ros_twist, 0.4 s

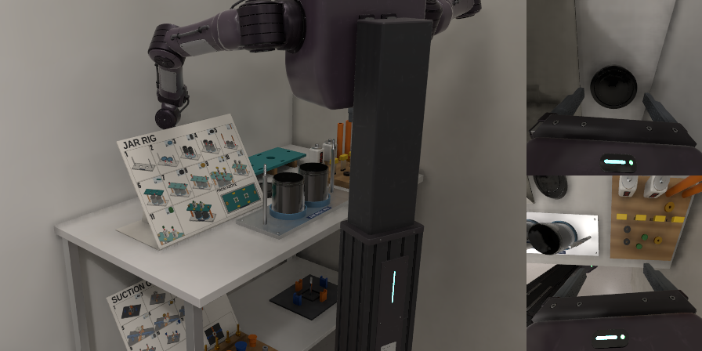R 365 -277 229, 0 0 -100, 49 -87 0, 106. L 575 285 32, 0 -1 -100, 93 38 0, 109. Base. Camera -1086 818 653, 84 -43 -33, -46 -89 0

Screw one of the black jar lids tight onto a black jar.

right_twist: {linear: {x: 0.000, y: 0.000, z: 0.000}, angular: {x: 0.00, y: 0.00, z: 0.00}}
right_gripper: {position: 0.106}
left_twist: {linear: {x: -0.002, y: -0.001, z: -0.090}, angular: {x: 0.00, y: 0.00, z: 0.00}}
left_gripper: {position: 0.109}
cmd_vel: {linear: {x: 0.000, y: 0.000}, angular: {z: 0.000}}
